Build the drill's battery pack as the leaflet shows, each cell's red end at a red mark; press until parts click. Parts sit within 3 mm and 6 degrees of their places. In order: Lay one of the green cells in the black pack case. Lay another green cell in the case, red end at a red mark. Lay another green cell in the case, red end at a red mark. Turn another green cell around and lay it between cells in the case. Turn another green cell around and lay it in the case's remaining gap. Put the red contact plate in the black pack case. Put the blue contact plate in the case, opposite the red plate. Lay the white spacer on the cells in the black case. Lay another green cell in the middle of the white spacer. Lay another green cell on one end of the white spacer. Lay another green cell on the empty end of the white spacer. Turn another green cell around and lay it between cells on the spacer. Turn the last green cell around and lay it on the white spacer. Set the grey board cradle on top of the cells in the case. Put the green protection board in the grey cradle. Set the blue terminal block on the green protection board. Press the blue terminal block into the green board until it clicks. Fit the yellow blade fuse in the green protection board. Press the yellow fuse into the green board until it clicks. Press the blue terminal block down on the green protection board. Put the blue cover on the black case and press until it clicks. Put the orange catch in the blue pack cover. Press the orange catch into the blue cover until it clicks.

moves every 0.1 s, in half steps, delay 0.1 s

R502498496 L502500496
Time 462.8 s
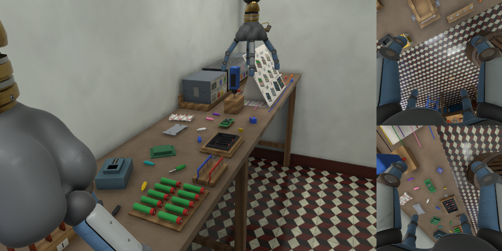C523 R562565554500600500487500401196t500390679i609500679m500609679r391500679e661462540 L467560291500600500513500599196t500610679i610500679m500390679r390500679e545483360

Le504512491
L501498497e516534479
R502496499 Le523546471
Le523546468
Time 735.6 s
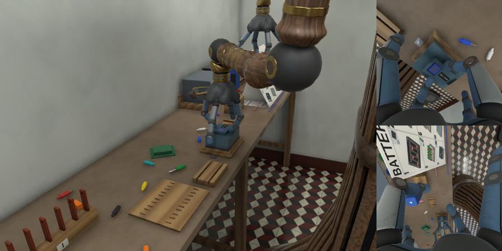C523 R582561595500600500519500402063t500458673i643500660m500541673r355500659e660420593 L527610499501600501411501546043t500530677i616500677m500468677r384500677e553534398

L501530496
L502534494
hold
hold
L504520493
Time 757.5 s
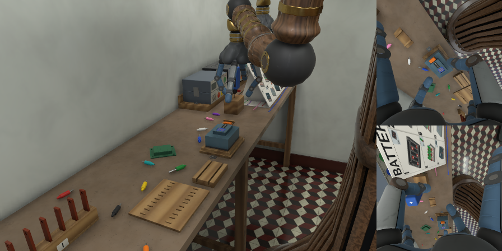C523 R582561595500600500519500402063t500458673i643500660m500541673r355500659e660420593 L541578506500600501594500465059t500540679i646500658m500461679r354500658e552533404

done
